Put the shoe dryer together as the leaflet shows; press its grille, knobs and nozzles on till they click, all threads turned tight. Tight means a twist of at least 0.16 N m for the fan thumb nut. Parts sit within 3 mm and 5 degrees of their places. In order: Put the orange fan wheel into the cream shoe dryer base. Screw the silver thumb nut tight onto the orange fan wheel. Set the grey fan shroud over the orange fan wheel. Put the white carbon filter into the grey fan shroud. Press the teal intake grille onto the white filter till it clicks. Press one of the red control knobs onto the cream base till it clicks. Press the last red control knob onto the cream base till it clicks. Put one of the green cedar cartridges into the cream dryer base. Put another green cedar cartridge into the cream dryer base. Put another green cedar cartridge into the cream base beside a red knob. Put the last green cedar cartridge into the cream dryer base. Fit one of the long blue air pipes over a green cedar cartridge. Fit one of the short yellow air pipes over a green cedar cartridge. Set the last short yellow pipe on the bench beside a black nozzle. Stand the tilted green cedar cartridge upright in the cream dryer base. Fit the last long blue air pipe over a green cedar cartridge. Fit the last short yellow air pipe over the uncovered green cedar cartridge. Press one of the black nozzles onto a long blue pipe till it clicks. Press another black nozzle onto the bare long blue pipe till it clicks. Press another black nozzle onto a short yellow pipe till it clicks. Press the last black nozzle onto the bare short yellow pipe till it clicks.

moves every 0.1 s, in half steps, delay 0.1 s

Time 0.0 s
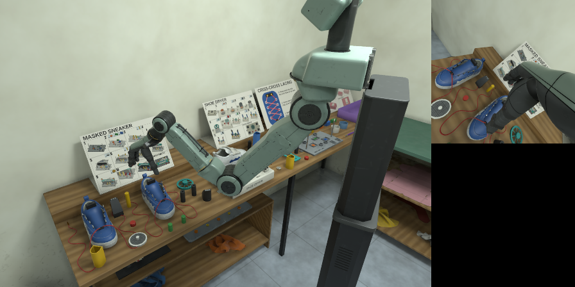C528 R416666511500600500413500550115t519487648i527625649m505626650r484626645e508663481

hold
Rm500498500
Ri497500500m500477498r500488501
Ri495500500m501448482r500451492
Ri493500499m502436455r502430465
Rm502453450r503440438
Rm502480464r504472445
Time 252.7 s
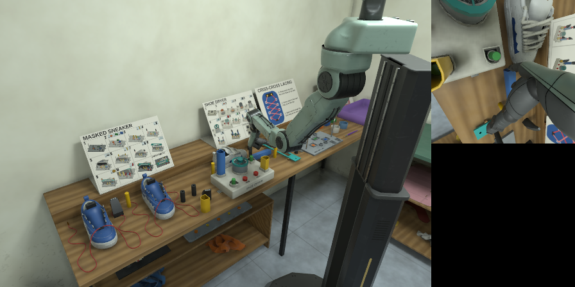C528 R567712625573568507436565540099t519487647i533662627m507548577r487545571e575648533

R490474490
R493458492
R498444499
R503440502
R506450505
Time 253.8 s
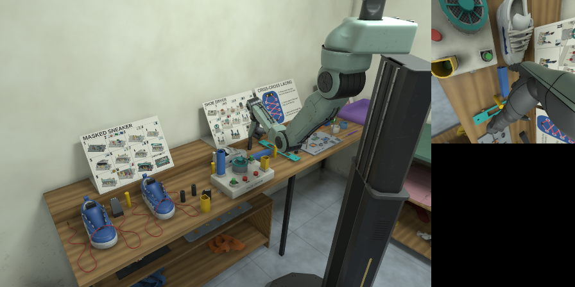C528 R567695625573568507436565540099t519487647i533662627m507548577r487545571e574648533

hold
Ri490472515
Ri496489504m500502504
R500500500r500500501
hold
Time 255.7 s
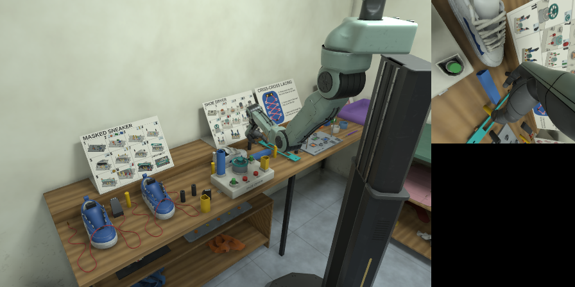C528 R561705638562578508441539571045t519512649i519599650m508552589r487548580e574648534

R491546523517512510500t500500499i500498500m500500501r499500500
R494534515512508507500t500503500i500496500m500500501r500500501
R497522508508504503500t500502500i500497500m500500501r500500501
R498510503505502504500t501508500i501493499m500500497r500501498
Rt500501500i500499500m500501500r500501500
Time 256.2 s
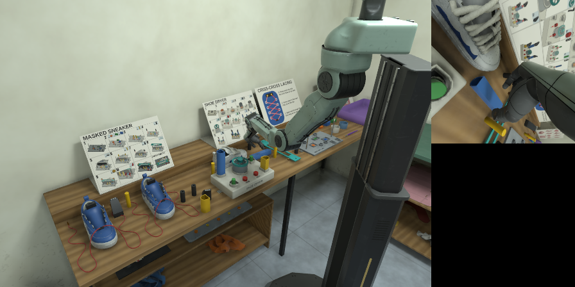C528 R559715643558580511447527580041t519515649i519596650m508552590r487548580e574647535

Ri500502500m500500501r500500501
hold
hold
hold
R504522498t500502500i500498500
R508544499t500505500i500495500
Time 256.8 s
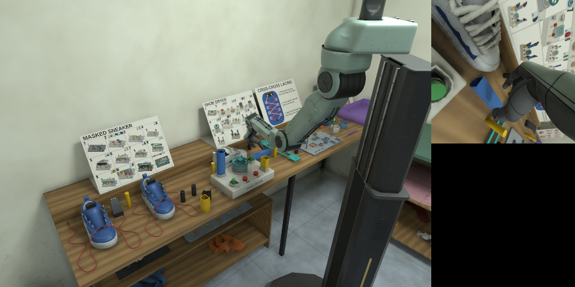C528 R559715643558581512446526580039t519516649i520596650m508552590r487549580e574647534

R510546500
R507538500501498498500t500504500i500495500
R504530498t500504500i500495500
R501520498i500495500
R501510498t500504500i500495500
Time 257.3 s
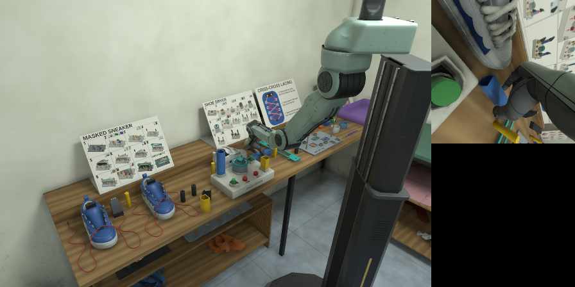C528 R561726643558580512446527580030t519521649i520590650m508552590r487549580e574646536

R500506500t500504500i500495500
Rt500504500i500495500
R500500500t500504500i500494500
Rt500504500i501494500
Rt500501500i500498500
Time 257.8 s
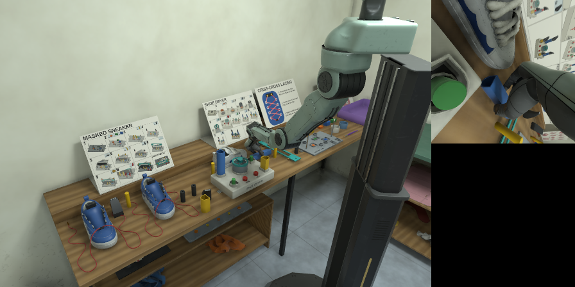C528 R561728643558580513446526580022t519527649i520583650m508552590r487549580e574646536

Rt501510498i502490497m500500498r500500498
Rt502520495i503481494m500499496r500500496
Rt502526493i504475492
Rm500500496r500500496
R500498500t502526493i504475492m500500496r500500497
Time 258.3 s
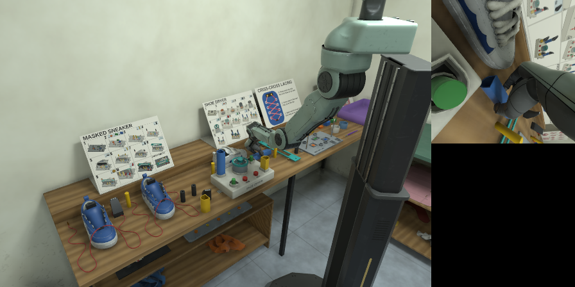C528 R561728643558580513446526580018t520529649i521580650m508551586r487549576e574646536

R500490500m500500496r500500497
R500482500m500500496r500501497
R500476500502502501500
R500470500500504503500i503475492m500500496r500501497
R498458496502506507500
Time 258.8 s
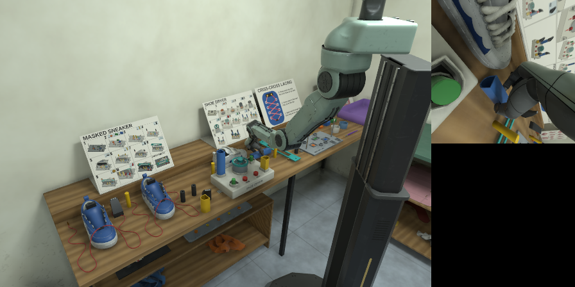C528 R561724643558581513446526580018t519529649i521580650m508552580r487549572e574647535

R496448495503510512500t503525493m500501497r500501497
R490456490506516519500
R485470487507520525500
R486480485507522528500m500502499r500501499
R489482487507524528500
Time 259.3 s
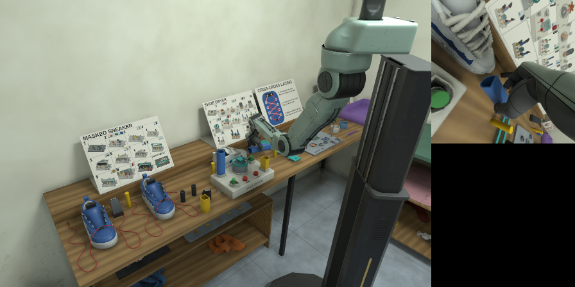C528 R558714640546588510453514587019t520529648i521580650m508553577r486551568e577651529

R495482489507524528500
R500484490510522527500
R505484489510522527500
R511484488507522528500
R513486485507522528500
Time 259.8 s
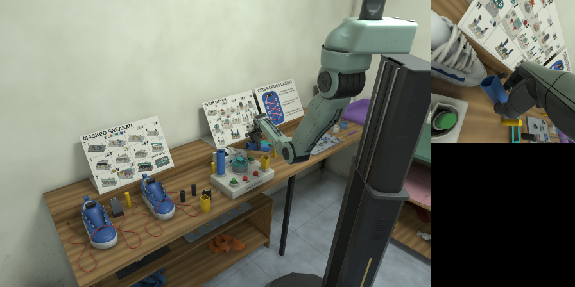C528 R556710638526596510470498595020t520529648i521580650m508554576r486552568e581656521

R515488483510522527500
R516488482510524527500
R517488477507524528500
R518488479507522528500
R521490481509522529500
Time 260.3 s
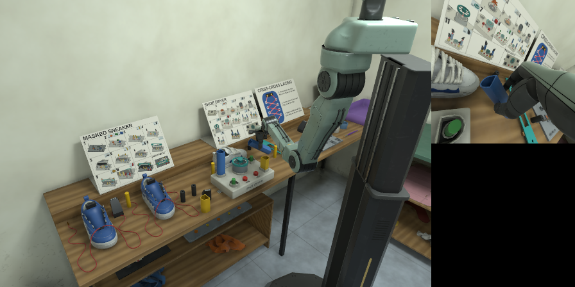C528 R559706633499599516497484599020t520529648i521580650m508554576r486552568e586661511

R524494481510522527500
R524498481510522527500
R524500481507522528500
R524500481507522528500
R523502482510524527500
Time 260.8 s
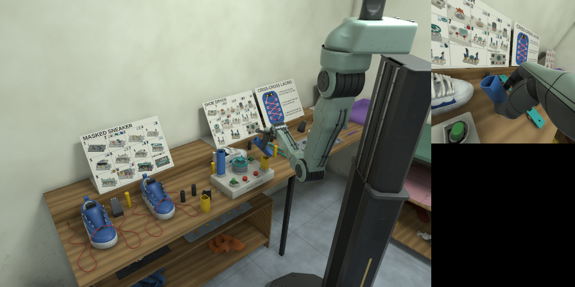C528 R565704628477594526523479595020t520529648i521580650m508554576r486552568e591664499

R520506483510524527500
R519506484509522529500
R521506485507522528500
R519508487508522526500
R517510490510522527500
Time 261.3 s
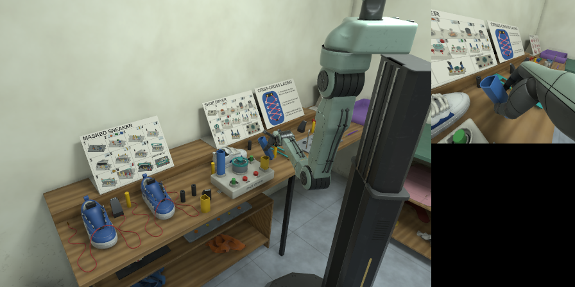C528 R570705624460582541549482585020t520529648i521580650m508554576r486552568e593666488

R515512493509524529500
R512512497509524529500
R508514496508522526500
R504516498508522526500
R501512498508520523500
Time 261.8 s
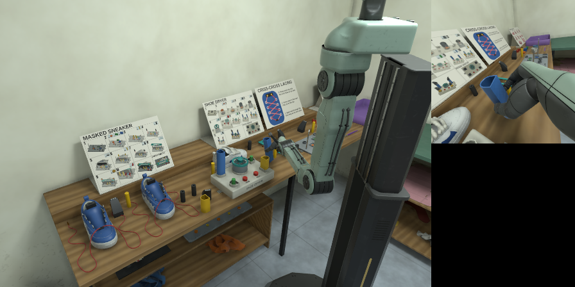C528 R574707623451566557570491571020t520529648i521580650m508554576r486552568e594666482

R500510497506516519500
R500508497503510512500
R501506498502506507500
R500502500
hold
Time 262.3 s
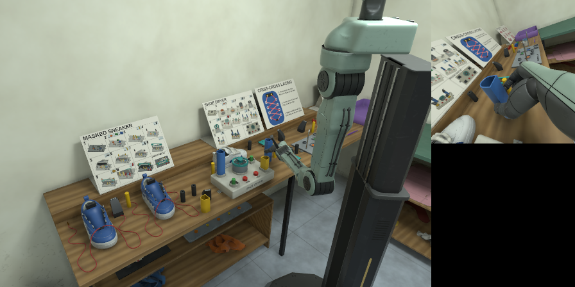C528 R574709623450555567579499561020t520529648i521580650m508554576r486552568e594666481

hold
hold
hold
R502508501499500502500
R503516502498500503500
R502518501
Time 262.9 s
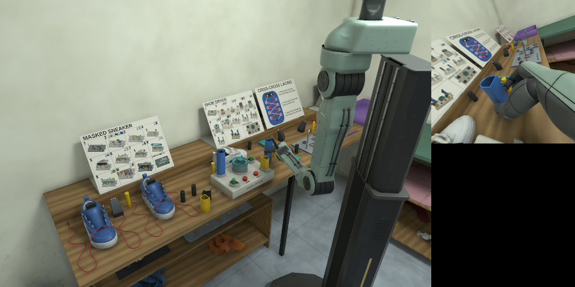C528 R574711623449555566580500561020t520529648i521580650m508554576r486552568e594666481

R500516500
R500512500t504526493
R500506500
hold
hold
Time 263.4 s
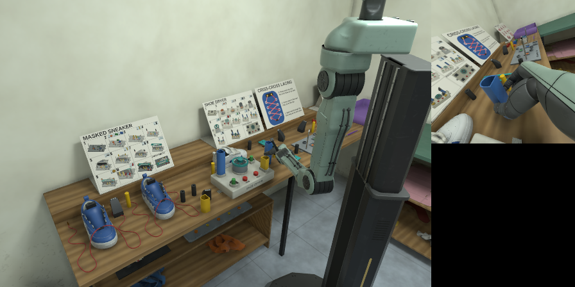C528 R574714623449555566580501561021t520528649i520581650m508554576r486552568e594666482

hold
Rt501513497i501487497
Rt499500500i500499500
Rt500499500i500501500
hold
Rt501500500i500501500
hold
Rt500496500i500505500m500500501r500500501
Rt499492500i499510500m500499506r500498505
Rt499489500i499513500m500500507r500499506
Rt499493500i499508500m500500507r500499506
Rt500497500m500500506r500499506
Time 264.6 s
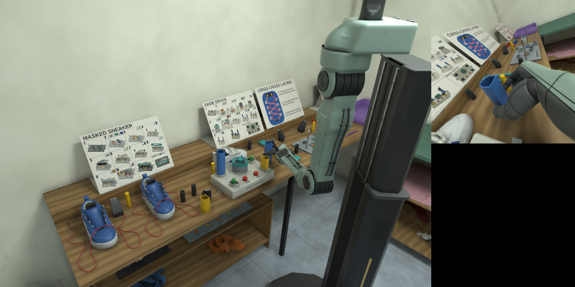C528 R574714623449555566580501561034t520519649i519592650m508554581r487550572e594666482

Rm500499505r500499505
Rm500499505r500499504
hold
hold
Rr500500501
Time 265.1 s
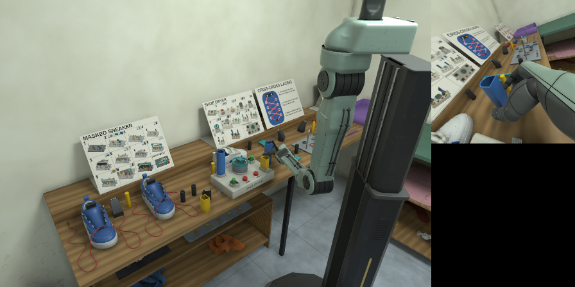C528 R574714623449555566580501561039t520516649i519595650m508553590r487549579e594666482

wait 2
R500496500
R500492500
R500468500
R500426500
R503400500498496499500
